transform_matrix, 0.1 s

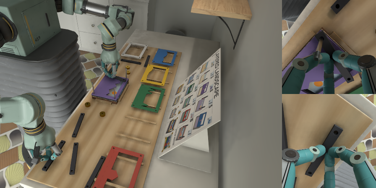R 366 -435 847, 0 0 -100, -100 -1 0, 3, tips 0 -16 145, 6 4 146, -4 4 146. L 412 40 880, 0 0 -100, 28 96 0, 4, tips 0 16 146, 5 -4 146, -6 -4 146. Base. Camera 770 -735 1499, -19 73 -66, 96 28 3
right matrix: 0.014 -1.000 -0.003 0.366 -1.000 -0.014 0.000 -0.435 0.000 0.003 -1.000 0.847; gripper: 0.003; thumb: 0.000 -0.016 0.145; index: 0.006 0.004 0.146; middle: -0.004 0.004 0.146
left matrix: -0.960 0.280 0.000 0.412 0.280 0.960 0.001 0.040 0.000 0.001 -1.000 0.880; gripper: 0.004; thumb: 0.000 0.016 0.146; index: 0.005 -0.004 0.146; middle: -0.006 -0.004 0.146
base: 0.000 0.000 0.000

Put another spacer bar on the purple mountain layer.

right matrix: 0.014 -1.000 -0.004 0.366 -1.000 -0.014 -0.001 -0.435 0.001 0.004 -1.000 0.847; gripper: 0.025; thumb: 0.000 0.006 0.132; index: -0.023 -0.013 0.120; middle: 0.025 -0.014 0.118
left matrix: -0.960 0.281 0.001 0.412 0.281 0.960 0.001 0.041 0.000 0.001 -1.000 0.891; gripper: 0.000; thumb: 0.000 0.006 0.141; index: -0.007 0.004 0.137; middle: 0.007 0.004 0.137
